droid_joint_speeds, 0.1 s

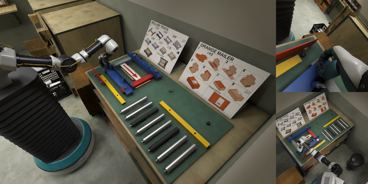R joints 53 14 50 47 -108 -94, 567 -261 60, 0 0 -100, -9 100 0, 22, tips 15 28 124, 23 66 125, 7 64 126, -10 40 66, -21 39 60. Torso joints 332. Base. Camera -34 -1068 757, 53 43 -73, 58 -81 -6

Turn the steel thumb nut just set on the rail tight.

[-0.52, 0.11, 0.91, 0.13, 0.36, 1.07, 0.94, 0.008, 0.094, -0.028, 0.001, -0.066, -0.009, 0.000, -0.068, -0.026, 0.000, 0.010, -0.010, -0.002, 0.000, -0.012, 0.000, 0.000, 0.000, 0.00]
